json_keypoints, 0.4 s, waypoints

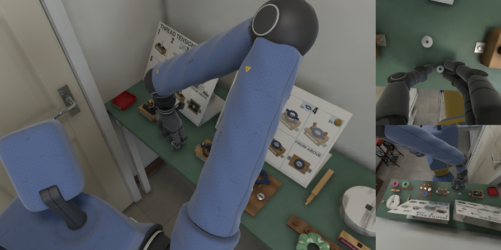R 537 56 23, 1 0 -100, -33 -94 0, 24, tips 0 -24 177, 15 22 178, -15 22 178. Base. Camera -47 -351 930, 57 32 -76, 42 -90 -6
{"arm": {"points": [536.3, 56.1, 142.6, 544.6, 76.5, 22.6, 530.2, 34.9, 22.6], "thumb": [0.0, -24.1, 176.7], "index": [15.2, 22.2, 178.0], "middle": [-15.2, 22.5, 178.1]}, "base": [0.0, 0.0, 0.000]}

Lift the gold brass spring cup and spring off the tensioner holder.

{"arm": {"points": [535.6, 56.6, 202.0, 543.9, 77.0, 82.0, 529.5, 35.4, 82.0], "thumb": [0.0, -24.2, 176.7], "index": [15.2, 22.4, 178.0], "middle": [-15.2, 22.2, 178.0]}, "base": [0.0, 0.1, 0.000]}
